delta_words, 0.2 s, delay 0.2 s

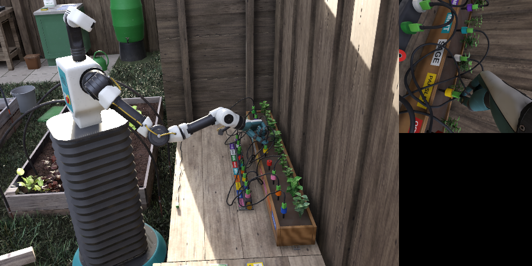R 248 907 1598, 62 64 -44, 58 0 82, 0, tips 15 41 125, 16 57 127, 6 45 63, -11 42 56, -22 42 51. Base. Camera 1066, -3 47 88, 100 6 0

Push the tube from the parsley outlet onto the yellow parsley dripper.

R up 1 away 1 tipaway 0 open 3t500491500i499505498m500499507r501498508l501498505 B500500500
